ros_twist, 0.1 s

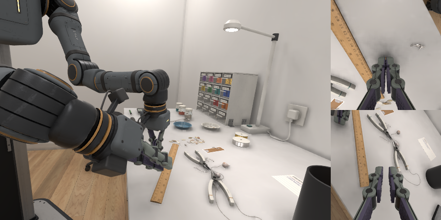R 671 66 95, 26 78 -57, 87 8 49, 10. L 559 225 19, -2 17 -99, -100 -10 0, 0. Camera 822 -195 272, -48 85 -22, 86 51 7

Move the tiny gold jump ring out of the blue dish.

right_twist: {linear: {x: 0.000, y: 0.000, z: 0.000}, angular: {x: 0.00, y: 0.00, z: 0.00}}
right_gripper: {position: 0.010}
left_twist: {linear: {x: 0.000, y: 0.000, z: 0.000}, angular: {x: 0.00, y: 0.00, z: 0.00}}
left_gripper: {position: 0.000}
